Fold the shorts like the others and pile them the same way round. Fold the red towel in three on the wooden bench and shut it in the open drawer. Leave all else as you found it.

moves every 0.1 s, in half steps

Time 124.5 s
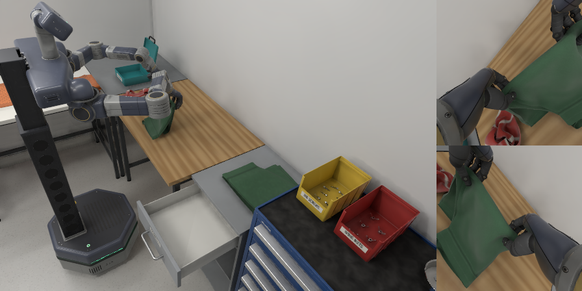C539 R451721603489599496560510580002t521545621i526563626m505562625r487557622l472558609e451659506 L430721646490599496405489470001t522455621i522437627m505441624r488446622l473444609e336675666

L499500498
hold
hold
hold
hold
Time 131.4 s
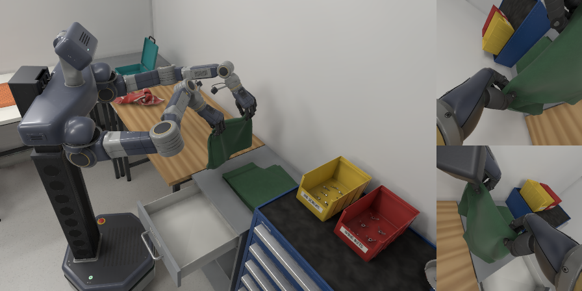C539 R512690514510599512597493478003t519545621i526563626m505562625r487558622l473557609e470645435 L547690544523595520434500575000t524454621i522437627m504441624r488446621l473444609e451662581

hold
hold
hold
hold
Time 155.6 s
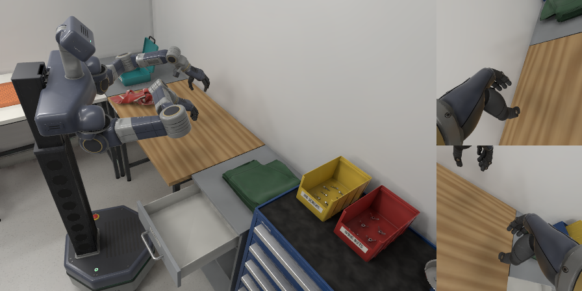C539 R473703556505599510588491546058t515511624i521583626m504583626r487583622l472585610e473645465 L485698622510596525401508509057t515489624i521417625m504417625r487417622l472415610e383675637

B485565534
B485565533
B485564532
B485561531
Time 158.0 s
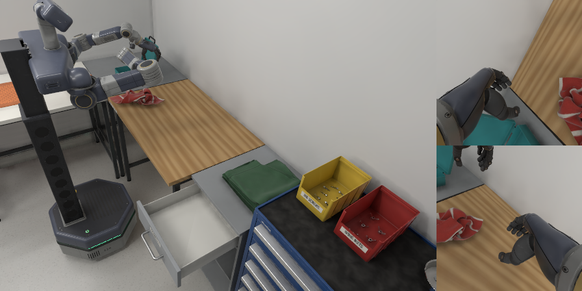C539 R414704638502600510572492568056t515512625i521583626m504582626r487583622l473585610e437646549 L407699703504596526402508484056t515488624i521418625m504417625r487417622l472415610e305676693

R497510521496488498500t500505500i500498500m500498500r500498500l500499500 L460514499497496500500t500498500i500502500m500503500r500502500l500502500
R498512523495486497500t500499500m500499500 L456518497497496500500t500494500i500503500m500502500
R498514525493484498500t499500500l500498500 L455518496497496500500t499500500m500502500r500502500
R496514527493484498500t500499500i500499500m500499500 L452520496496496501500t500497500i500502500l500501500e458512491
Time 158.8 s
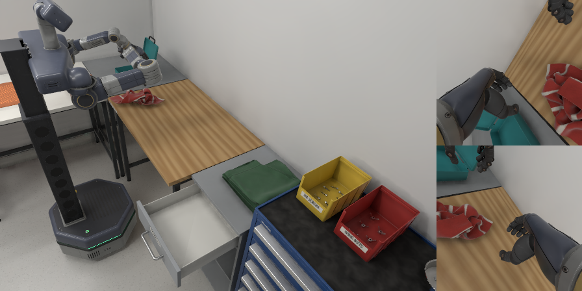C539 R413711650505600499554499584048t515516624i521580625m504579625r487580622l473582610e434650560 L387709702503598521403507478046t515483624i521422625m504420625r487421622l472419610e286685687

R489522533492480496500t500499500i500500501m500501500r500498500l500499500e489518533 L447530487496496501500t500500501m500503500r500502500
R485522536492480496500i500499500m500499500e487518534 L449532483496494501500t500496500i500502500m500501500l500501500
R483524535492480496500t499500500l500499500e484522540 L449534480496494501500t499500500m500503500r500502500
R481526537492480496500t500501500m500498500r500499500e481520539 L452536477494496499500t500497500i500502500m500501500l500502500
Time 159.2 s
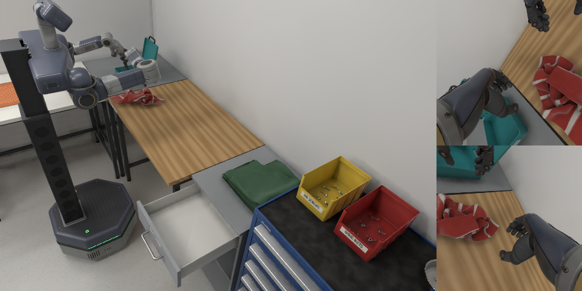C539 R410716658508599492541504591048t515516624i521578625m504578625r487578622l473581610e431654568 L376716699502598518404506474042t515481624i521424625m504422625r487423622l472421610e275691681

R478528536492480496500t500500501m501500500r500499500l500498500e478522542 L454538473494496499500t500501500m500503500r500502500
R475528536492480496500t501504500i500497500m500499500r500499500e475522542 L456538472496494501500t500496500i500503500m500501500l500502500
R473530536492480496500t500501500i500498500m500498500r500498500e474526540 L459540469496494501500t499500500i500501500m500503500r500502500l500502500
R471530537493480498500t500505499i500498500e471524540 L460540468496496501500t500496500i500502500m500501500
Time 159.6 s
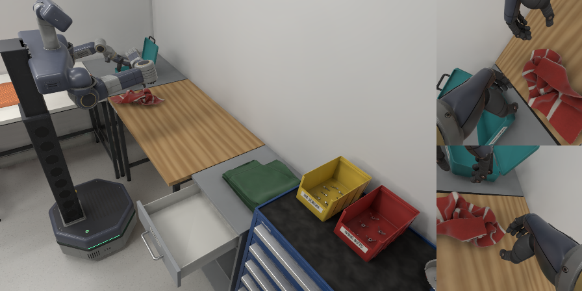C539 R405723667512598487526510596043t515518624i521576625m504577625r487577622l473579610e426659577 L366725694501599515405506470038t515479624i521427625m504425625r487425622l472423610e266698672

R471530537493482498500t499500500m500498500l500499500 L463540465496496501500t500501500i500501500m500502500r500502500l500502500
R471530534492482496500t500499500 L466540466496496501500r500501500
R470530533492482496500t500499500r500499500l500498500 L469540466496496501500t500501500m500499500r500502500l500502500
R472526532495484497500i500499500m500499500 L470538468496496501500t501495500i500503500m500501500r500501500e470510458
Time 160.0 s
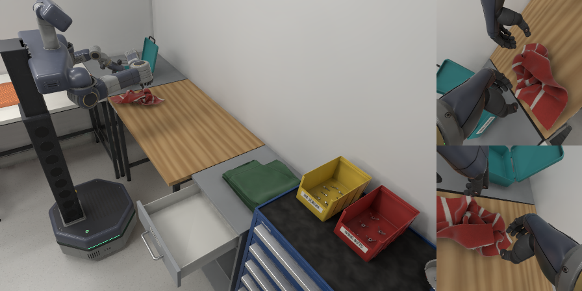C539 R399730675516597482513516598042t515518624i521575625m504575625r487576622l473578610e418664586 L359734687500599511406504467037t515479624i521427625m504426625r487427622l472425610e259704661

R473526530496486498500r500498500l500498500 L473536468t500498500i500502500m500503500r500502500l500502500e454438489
R473524527496486498500t501505500i500497500m500499500 L476532468497496500500t500495499i500503500m500502500r500501500e451380520
R476522525495486497500t500502500i500498500m500498500 L476532471t499500500i500501500m500503500r500502500l500502500e467382523
R478520521495488497500t500505500i500497500r500499500 L480528473497498500500t500501500r500501500e483416514
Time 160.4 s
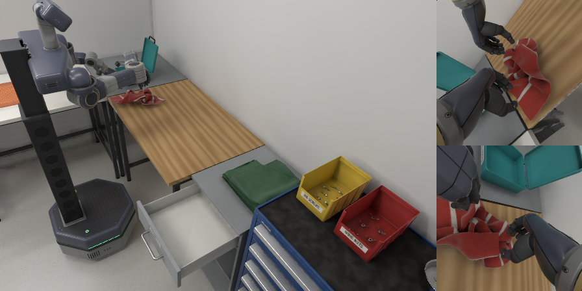C539 R393736682520596480502520598037t515521624i521573625m504574625r487574622l473576610e409669593 L353742680500600509407503464030t515475624i521430625m504429625r487429622l472427610e250686661

R483516517496490498500t500499500i501500500m500499500 L482522476496498501500e492444509
R489510509i500501500 L490512485t500501500e495470507
Ri500501500 Le498490504
hold
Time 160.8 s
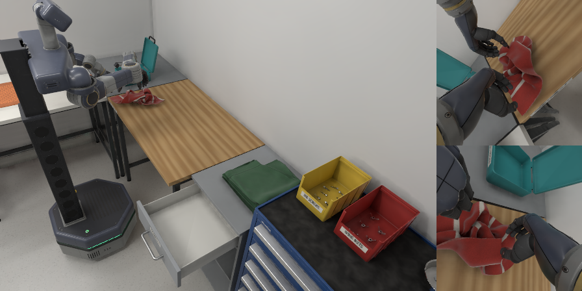C539 R391738684522595478498522597037t515521624i521573625m504573625r487574622l473576610e404671596 L351745677500600507407502463031t515477624i521430625m504430625r487429622l472428610e250679662

L500498497
hold
hold
R499496496 L500500497
L502500499
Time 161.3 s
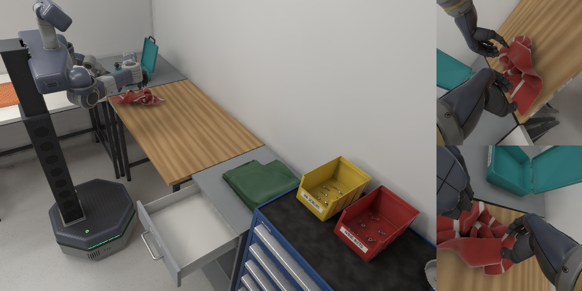C539 R391738684522595479498522597037t515521624i521573625m504573625r487574622l473576610e405671596 L351745677499600507407502463031t515477624i521430625m504430625r487429622l472428610e250679662

hold
hold
hold
R499510496 L499514498t500497500i500502500r500501500l500501500e502496506
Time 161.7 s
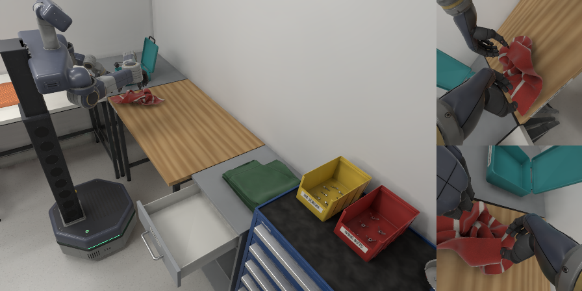C539 R391738684522595479498522598037t515521624i521573625m504573625r487574622l473576610e405671596 L351745678499600507407502463031t515477624i521430625m504430625r487429622l472428610e250679662

R499524496 L496530498t501493499i500504499m500502500e505494509
R499530496 L497532500t500498500i500501500m500501500e507492512
R499526496 L497530500t500501500i500499500e509492514
R499522496 L499526498e507496512
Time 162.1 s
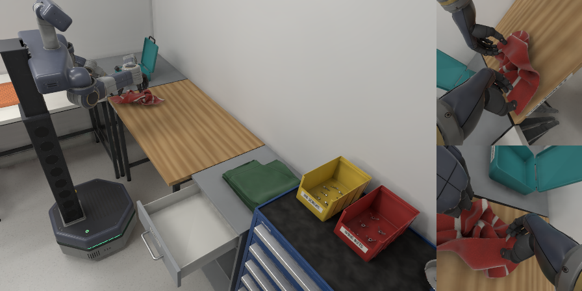C539 R391744684522595479498522597037t515521624i521573625m504573625r487574622l473576610e404674596 L350753678499600507407502463027t515474624i521432625m504431625r488430622l472429610e251678665

R499520496 L496522498e505502506
R500516497 L497518497e501502504
R499514496 L499516498e505502506
R500510497 L500512500e504504505
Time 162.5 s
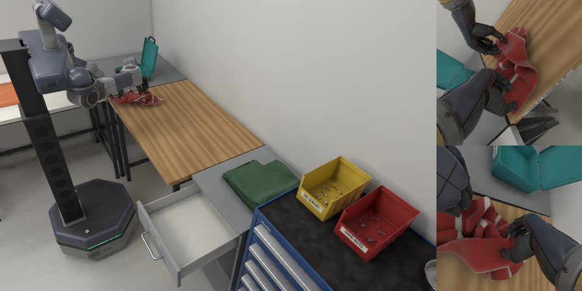C539 R391748684522595479498522597037t515521624i521573625m504573625r487574622l473576610e404676596 L350757678499600507407502463029t515475624i521431625m504431625r488430622l472429610e252678666

R500506497 L499508498e501504502
R500502497 Le501502502
R499500496r500497500l500497500 Lt500501500r500502500l501502500
Rt500507499i500496500m500498500r500494500l500494500 L497502497t500494499i500503499m500501499r500506500l501506500
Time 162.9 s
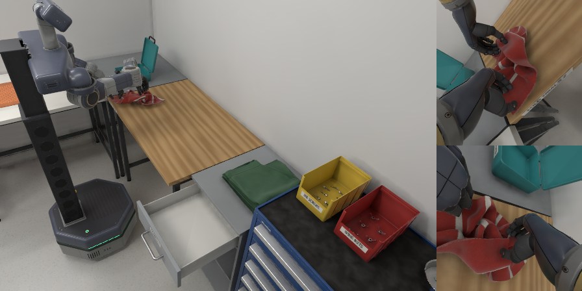C539 R391749684522595479498522598037t515521624i521573625m504573625r487572622l473575610e404676596 L350757678500600507407502463028t515475624i521431625m504431625r488431622l472430610e252679666

R500498497497500500500t501515497i500492499m500496499 Lt501487497i500507498m500503499
Rt502526493i499487497m500493498l500496500 L497500497502500499500t502478493i500512497m500506498
R499500498497500500500t503529489i499484495m500491497r500497500l500496500 L496500498t504471488i500516495m500508497
R499498498497502500500t502520493m500492499r500496500l500495500 Li500513496m500508498r500502500l500502500
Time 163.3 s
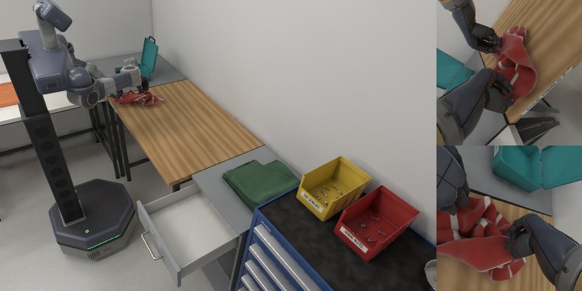C539 R391749684522595477499524597002t517546618i520560623m504564623r487567622l472568610e402677596 L350758678500600508407503463002t517456619i521440623m504438622r488436622l473434610e252679665

R497498497497502500500t501507498i500493499m500494500r500495500l500495500 Lt502485494r500503500l500503500
R500498497497500500500t500503500i500494499r500495500l500496500 Lt501487495i499511497m500504500r500504500l500503500
R500498497497500500500t500502500i500493499m500498500r500495500l500496500 L497498497i499511497r500504500l500503500
R500500497497500500500t500500501i500494499r500496500l500496500 Lt501490496i499511497m500503500r500503500l500503500
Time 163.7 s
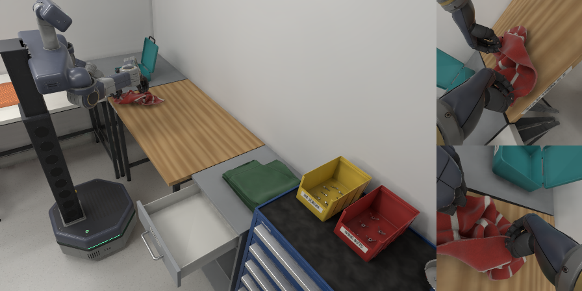C539 R391749684522594474499527596000t517546619i521560624m504560623r487560622l472563610e401677597 L349758678500600508407503463000t517456620i521440624m504441623r488441622l473438610e251679665

R500500497497500500500t499498501i500495499r500497500l500496500 L497500497500500497500t501491497m500503500r500503500l500503500
R500500497497502500500t499499501m500499501r500498500 L497500497i499510497l500503500e500494500
R497498497497502500500t500502500i500494499m500498501r500498500 Lt501489496i499511497m500504499r500502500e501486507
R499498496497500500500t501509497i500492497m500497499 L497500497
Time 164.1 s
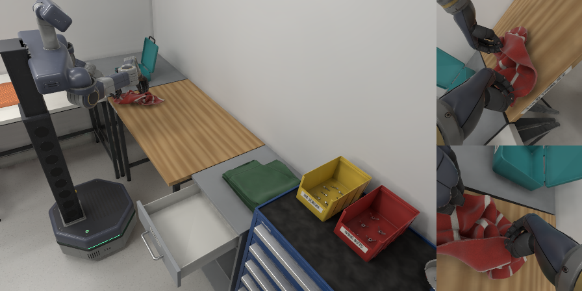C539 R391749684522593472500529596000t516544620i521559624m504559624r487558622l472560610e399677598 L349758678502600508407504463000t516456621i521440625m504442624r488444622l473442610e251678664

R500498497497500500500t501513494i500489496m500495498r500498500l500498500 L497500497t502485493i499514495m501505498r500502500l500501500
R500498497497500500500t501515494i499488496r500498500 L496500498502500499500t502483492i500515495m501505498l500502500
R499500498497500500500t502517492i499486495m500495499 Lt502480490i500517494m501506498
R499500498497502500500t503523488i499483493m500494498l500499500 L496500495t503477488i499519493m500507497
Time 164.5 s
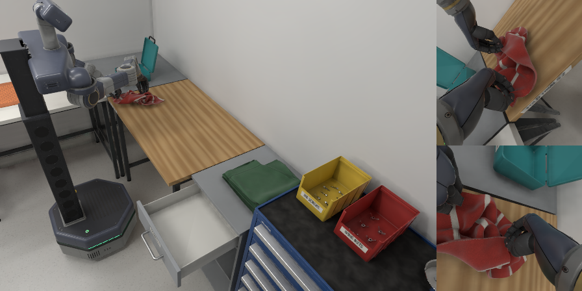C539 R391749684522593470500531595000t517546620i521558625m504555623r487556622l472558610e397677599 L349757678502600509407505463000t517456621i522440625m504443624r488445622l473443610e250678664

R497498497497502500500t503525486i499481492m501493498r500498500l500498500 L496502495502500499500t503474486i498521492m500509497r500501500l500501500
R499498496497500500500t503526485i498480492m501494498r500498500l500497500 Lt503472484i498522491m500510496r500502500
R500498497497500500500t503525485i497479491m500495499r500497500 L496500498502500499500t504471483i499523490l500502500e500494500
Rt504525485i498478491l500498500 Li500524490m501510496r500502500e501490504
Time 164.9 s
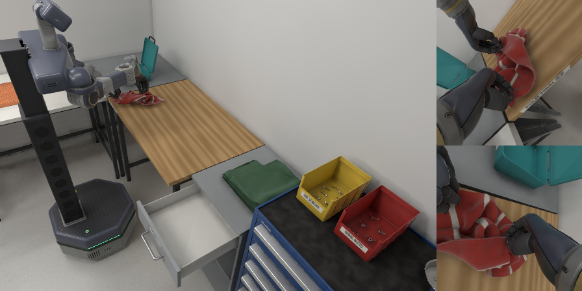C539 R391749684522592467501533594000t517550619i524558625m504549621r487553622l472555610e394677600 L348757678504599510407507464000t516455621i521440626m504444624r488447622l472445610e250678662

Rt504526484i498477490m500496499r500497500l501498500 Lt505471483
Rm501496499l500497500 Li498525489m501510495l500501499
Rt504516490i494482492m501495498r500497500 Lt505470482m501510495r500501500
Rt504511493i497488495 Ll500501500
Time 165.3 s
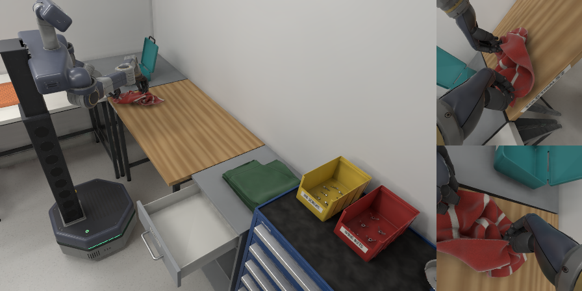C539 R391749684522592467501533594000t515562613i523547622m504549623r487551622l472552610e394678600 L348757678504599510407507464000t517455621i522441626m504444625r488448622l472446609e250677663

Lr500501500
Rt505512493i498486493l501499500 Lm500511495
Ri499485492m501494497
Rr500499499
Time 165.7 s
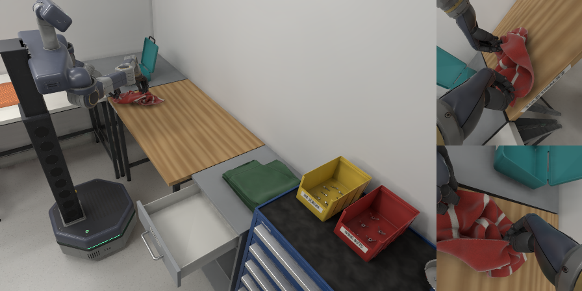C539 R391749684522592467501533594000t514563614i522548623m504550623r487550622l473551610e394678600 L348757678504599510407507463000t517455621i523441626m505444625r488449622l472447609e250677663

R498498507t505512492i498486493
R496496514
R496492514m501493497
R496490511
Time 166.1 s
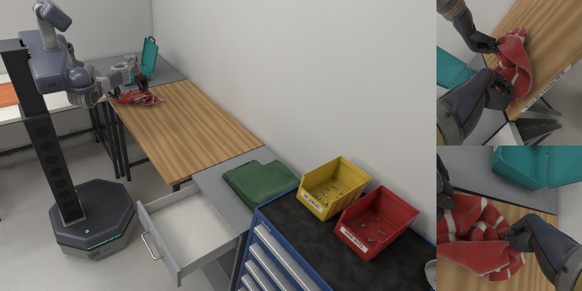C539 R391748687522592467501534594000t513563614i521548623m504550623r487549621l473551610e388678602 L348757678504599510407507463000t517455621i523441626m505444625r488449622l472447609e250677663

R498490507i499485492 L500502497
R500488503
R500482500507496502500t505503499i499491496m501496498r500502501l499502500
R498478494513490503500t503487506i500501500m500502500r500506501l500505500
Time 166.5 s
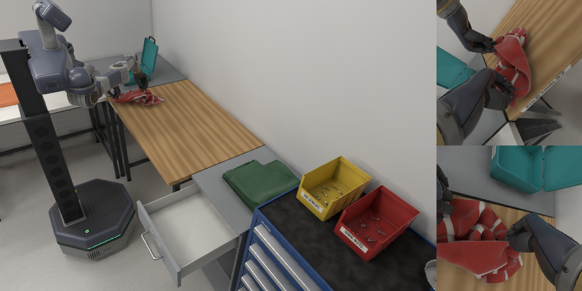C539 R390745688522593471498530595000t513563614i521548623m504550624r487550622l472552610e386677603 L348757678504599510407507464000t517455621i523441626m505444625r488449622l472447609e250677663

R503474487514488504500t502471510i500512502m500510501r501508500l500512500
R500470487515488506500t502474510i500509503m500507502r500507500l500507500e569478476
R498474488515488506500t501468511i500516503m500511502r500511500l500507499
R498482486515488506500t501473510i500512503m500509502r500505500
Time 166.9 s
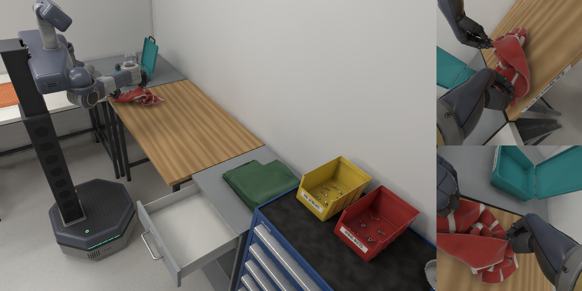C539 R390740687521596483488520597000t514560614i521551623m503552623r488561622l472561609e403673596 L348757678504599510407507463000t517455621i523441626m505444625r488449622l472447609e250677663

R502488483514488507500t501467510i500516502m500511501r500508500l500508500
R503494482514488507500t501473510i500510503m500508503r500499500l500501500
R504498476514488507500t501467511i501517504m500512503r500506500l500506500
R504500468514488507500t501472511i501513504m500509503r499500500l501500500
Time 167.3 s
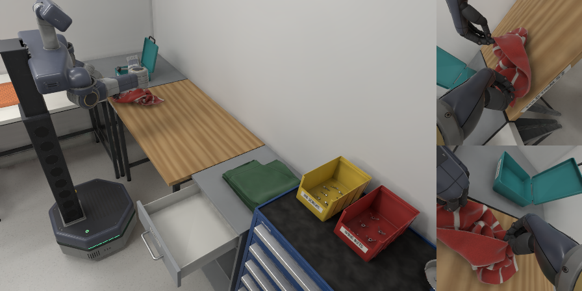C539 R391739683517598495479508597000t513558614i521550621m503556623r488565622l472567609e414673589 L348757678504599510407507463000t517455621i523441626m505444625r488449622l472447609e250677663

R506500464514490507500t501466511i500519504m500512502r500506500l500506500
R506498464514490507500m500512502
R502498475508492504500
Rm501508502
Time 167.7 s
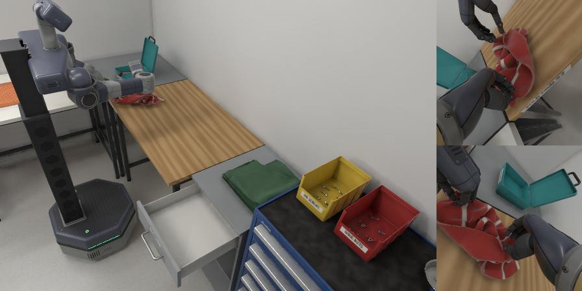C539 R391739677514599504472500596024t514529624i521567625m503568625r488569622l472571609e423675580 L348757678504599510407507463000t517455621i523441626m505444625r488449622l472447609e250677663

hold
hold
hold
R503486497i500501500l500501500
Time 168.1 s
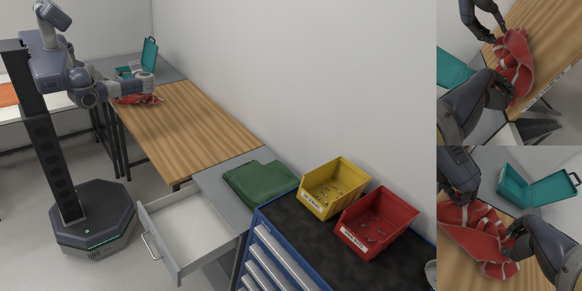C539 R391739678514599504472500596029t515525625i521569625m504569625r488569622l472571609e423675580 L348757678504599510407507464000t517455621i523441626m505444625r488449622l472447609e250677663

R504472499t500497500i500503500m500503500r500503500l500503500e503480497
R504472499
R505480496t500497500i500503500m500503500r500503500l500503500
R502490493501498502500r500502500
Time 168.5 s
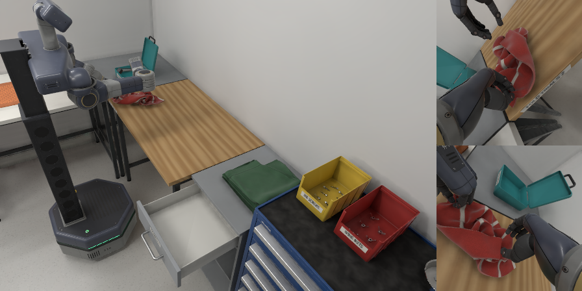C539 R392734678514599504472500596035t514522624i521572625m504572625r488573622l472575609e424672580 L348757678504599510407507464000t517455621i523441626m505444625r488449622l472447609e250677663

R502496490501496502500t501497500i500502500m500502500r500502500l500502500
R501498486500496500500
R502498483500496500500i500502500m500502500r500502500l500502500
R503498479500496500500
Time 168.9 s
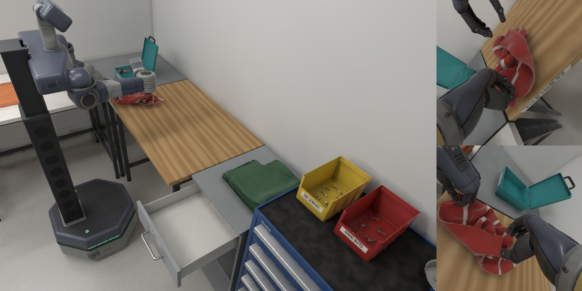C539 R393734675513599504469500595040t515519624i521574625m504574625r488575622l472577609e426672578 L348757678504599510407507464000t517454621i523441626m505444625r488449622l472447609e250677663

R502500477500496500500t500499500
R502500483
hold
hold
hold
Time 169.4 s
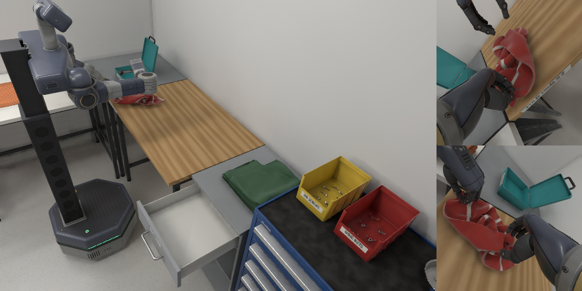C539 R393734672513599504468500595041t515519624i521575625m504575625r488575622l472577609e428673575 L348757678504599510407507463000t517454621i523441626m505444625r488449622l472447609e250677663

R502504499503494500500t500503500i500498500m500499500r500497500l500497500
R507514499503488500500t500511498i499495499m500497499r500495500l500495500
R510530499t500503500i500499500m500499500 Ll500501500
R510540499t501513497i500493499m500496499
